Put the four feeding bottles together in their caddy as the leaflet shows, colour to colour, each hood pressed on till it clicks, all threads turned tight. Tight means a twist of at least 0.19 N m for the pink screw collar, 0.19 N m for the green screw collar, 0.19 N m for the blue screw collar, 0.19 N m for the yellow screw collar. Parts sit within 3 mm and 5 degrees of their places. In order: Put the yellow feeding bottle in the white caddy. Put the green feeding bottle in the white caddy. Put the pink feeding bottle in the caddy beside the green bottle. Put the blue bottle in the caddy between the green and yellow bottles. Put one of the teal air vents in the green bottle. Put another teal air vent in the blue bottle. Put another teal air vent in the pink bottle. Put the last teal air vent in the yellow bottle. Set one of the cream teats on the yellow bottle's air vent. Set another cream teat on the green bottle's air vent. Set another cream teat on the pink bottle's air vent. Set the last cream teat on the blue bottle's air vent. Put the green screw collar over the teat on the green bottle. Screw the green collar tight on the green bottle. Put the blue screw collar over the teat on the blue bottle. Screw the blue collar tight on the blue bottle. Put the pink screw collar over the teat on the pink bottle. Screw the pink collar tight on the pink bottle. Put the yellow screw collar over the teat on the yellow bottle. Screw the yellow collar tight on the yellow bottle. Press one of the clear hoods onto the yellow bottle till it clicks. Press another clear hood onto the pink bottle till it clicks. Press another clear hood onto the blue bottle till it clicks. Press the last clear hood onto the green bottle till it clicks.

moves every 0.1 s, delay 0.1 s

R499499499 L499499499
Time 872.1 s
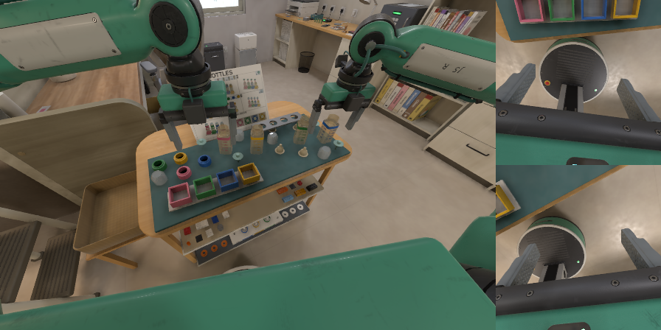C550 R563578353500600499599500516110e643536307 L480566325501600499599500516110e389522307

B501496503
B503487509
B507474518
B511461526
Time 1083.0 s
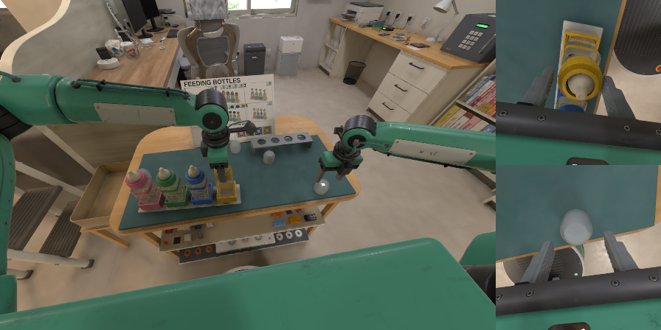C550 R575625341500600500599500510067e654554293 L483606336500600500521500402063e394534314

L499499499500439500500
L500499498500439500500e503490499
L500500498500439499500
L500499499501439499500e503489498
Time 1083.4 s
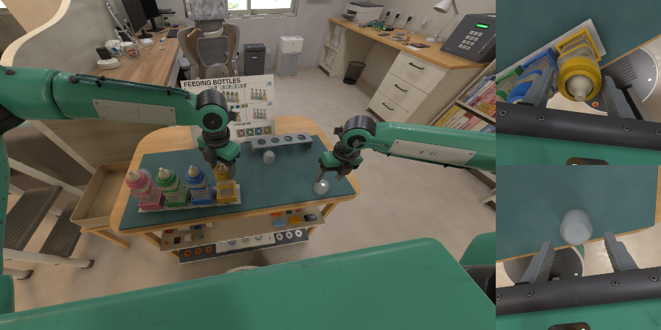C550 R575625341500600500599500510067e654554293 L483606336500600500589500455063e395530314

L498499499500438500500
L499499499500439500500e505488498
L499500499500438500500
L500499499500439500500
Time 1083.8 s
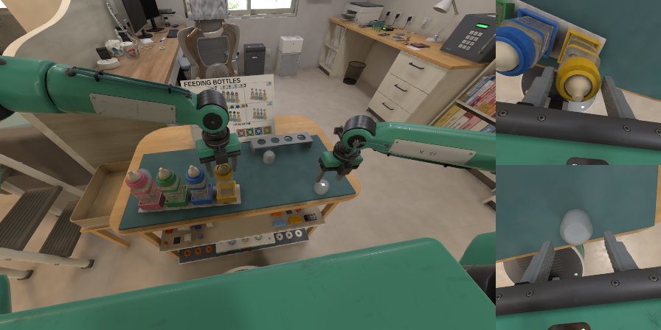C550 R575625341500600500599500510067e654554293 L483606336500600500591500541063e396525313

L499499499500439500500e505487498
L499499499501439500500
L500499499501447500488
L500499499500488499500e501498499
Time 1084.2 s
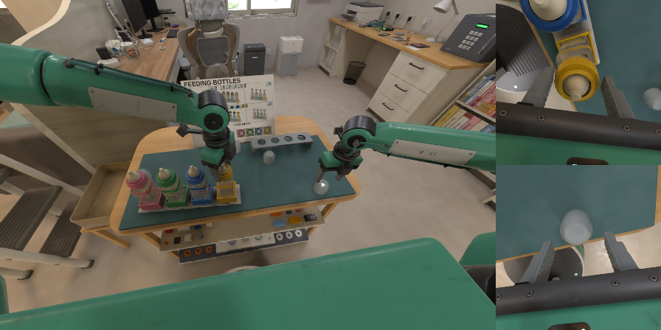C550 R575625341500600500599500510067e654554293 L483606336499600500527500596062e398520312

L499499499500533499500
L499499499500557500500
L499500499500561500500e495515504
L499500499500561500500
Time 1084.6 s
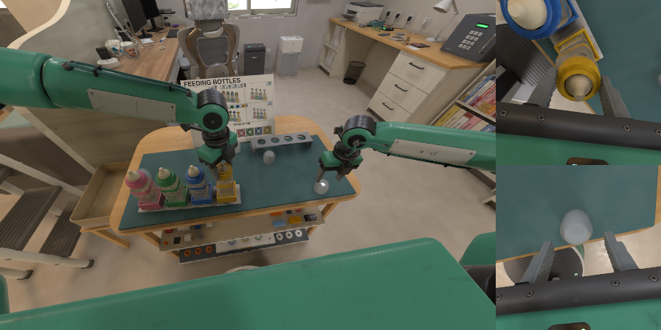C550 R575625341500600500599500510067e654554293 L483606336500600500566500575055e397521312

L499499499500562500500e497512503
L499499499500562500500
L499499499500561501500
L499500499501561501500e499511503
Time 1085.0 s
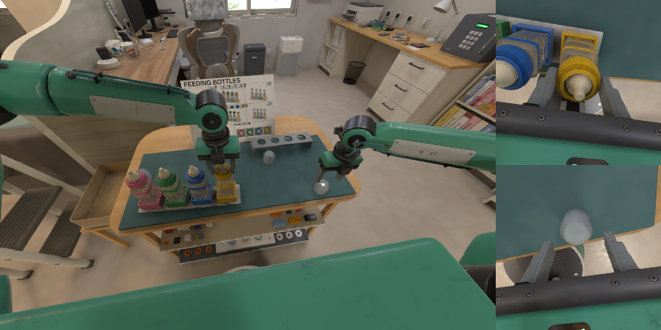C550 R575625341500600500599500510067e654554293 L483606336501600500600499496055e395527313

L499500499501562501500
L498499499500562501500e499509502
L498499499500561501500
L499499500500561501500e499507502
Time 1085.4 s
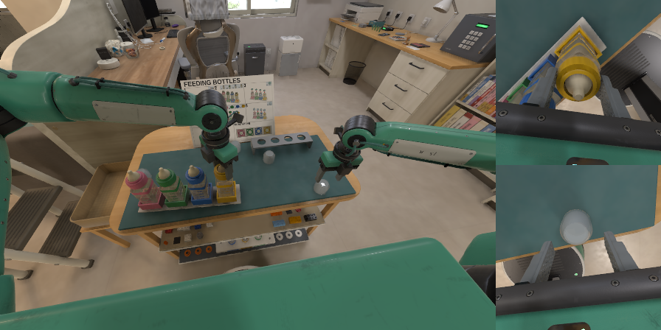C550 R575625341500600500599500510067e654554293 L483606336501600499560499420055e394532314

L499500500501561500500
L499500500501562500500e500508502
L499499499501561500500
L500499500501562500500e501507502
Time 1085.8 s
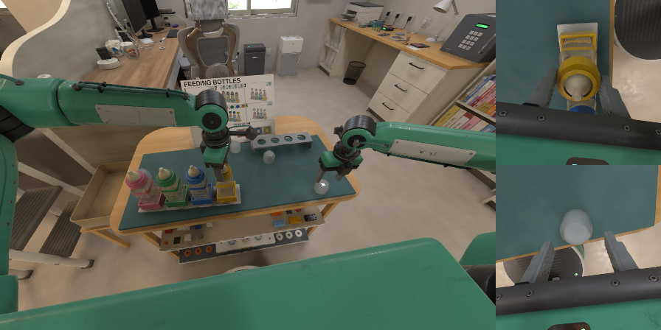C550 R575625341500600500599500510067e654554293 L483606336500600499476499403055e393535315

L500500499501561500500
L499499499501561500500
L499499499501562500500e499508501
L499500499500562500500
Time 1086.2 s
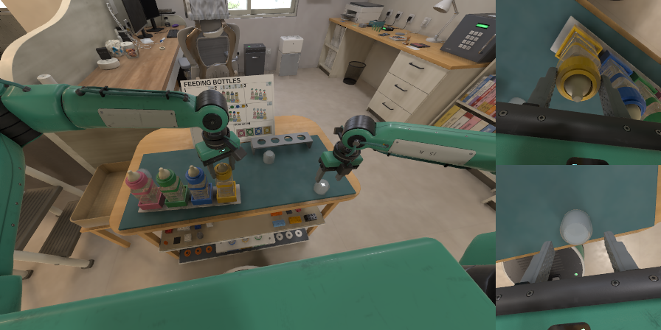C550 R575625341500600500599500510067e654554293 L483606336500600500409500458055e393539315

L499500499500561500500e500506501
L499499499500561500500
L499499499500561500500e501505501
L499500499500561501500
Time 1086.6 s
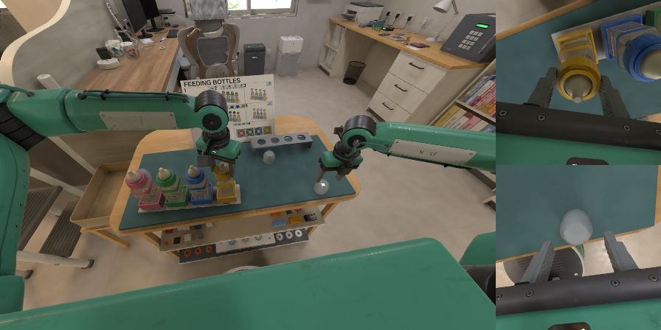C550 R575625341500600500599500510067e654554293 L483606336500600500410500544055e392542315

L499499499500557501500e500503501
L498499500500537500500
hold
L499499500501502501500
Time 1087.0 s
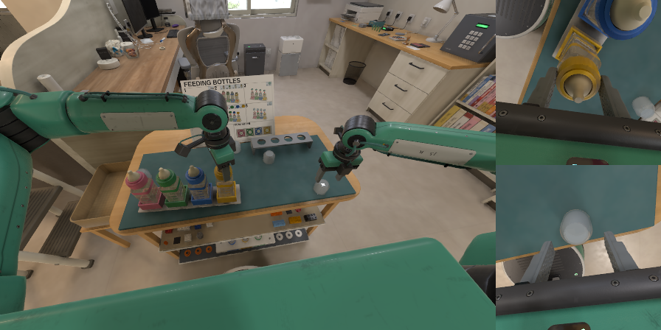C550 R575625341499600500599500510067e654554293 L483606336501600499456501590055e392543316

hold
L499499499
L499499499501499500510
L499499499501482500508
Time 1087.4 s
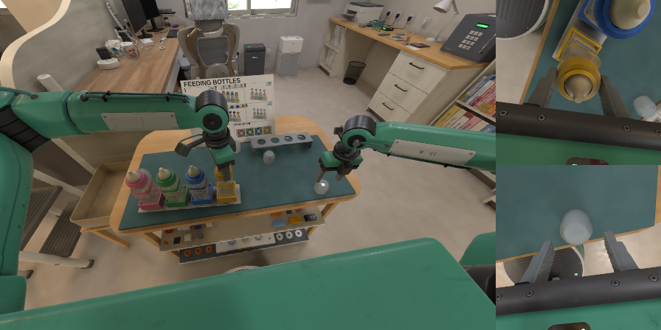C550 R575625341499600500599500510067e654554293 L483606336500600499456501590055e392543316

L499499499501459500500
L499499499501444500500e502495500
L499499499500440500500
L500499499500439500500e502493500
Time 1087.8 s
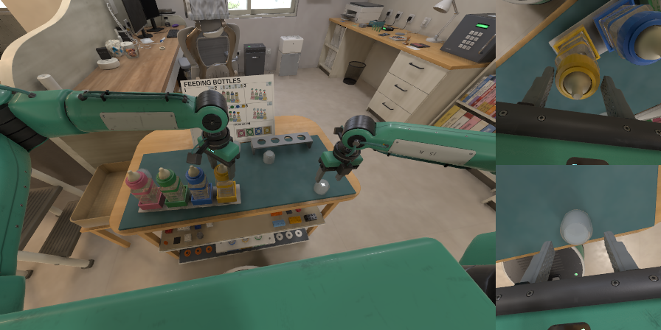C550 R575625341500600500599500510067e654554293 L483606336500600500413500549063e392542315

L500500499500440500500
L499500499500440500500e500493499
L499499498500439500500
L499499499501440500500
